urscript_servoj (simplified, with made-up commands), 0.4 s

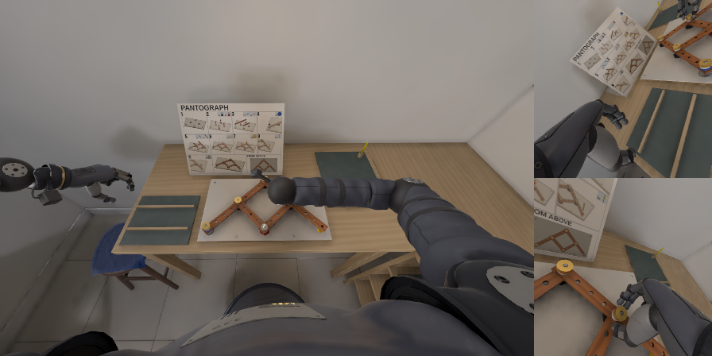R joints 52 33 -82 118 25 -114 121, 442 -148 71, 0 0 -100, 69 -72 0, 30, tips 15 24 124, 24 70 126, 6 70 125, -10 40 63, -21 39 56. L joints 100 80 -118 95 116 -41 -43, 501 413 152, 0 0 -100, -74 68 0, 41, tips 15 -19 124, 24 -75 125, 6 -75 125, -10 -40 65, -21 -39 59. Torso joints 737. Base. Head -9 53. Camera 123 -11 641, 60 -9 -80, -15 -99 0
right: servoj([0.9088, 0.5753, -1.4274, 2.0577, 0.4366, -1.9900, 2.1059])
right: rq_move(174)
right: set_thumb([0.015, 0.024, 0.124])
right: set_index([0.024, 0.070, 0.126])
right: set_middle([0.006, 0.070, 0.125])
right: set_ring([-0.010, 0.040, 0.063])
right: set_little([-0.021, 0.039, 0.056])
left: servoj([1.7498, 1.4017, -2.0581, 1.6549, 2.0280, -0.7235, -0.7557])
left: rq_move(146)
left: set_thumb([0.015, -0.019, 0.124])
left: set_index([0.024, -0.075, 0.125])
left: set_middle([0.006, -0.075, 0.125])
left: set_ring([-0.010, -0.040, 0.065])
left: set_little([-0.021, -0.039, 0.059])
set_torso([0.737])
set_base([0.000, 0.000, 0.0000])
set_head([-0.1486, 0.9206])

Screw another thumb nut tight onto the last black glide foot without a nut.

right: servoj([1.0248, 0.8445, -1.5943, 2.2081, 0.3721, -1.3996, 1.5392])
right: set_index([0.024, 0.069, 0.126])
right: set_middle([0.007, 0.069, 0.125])
right: set_ring([-0.010, 0.040, 0.066])
right: set_little([-0.021, 0.040, 0.058])
left: servoj([1.7482, 1.4006, -2.0579, 1.6514, 2.0318, -0.7237, -0.7597])
left: rq_move(145)
set_base([0.000, 0.000, -0.0004])
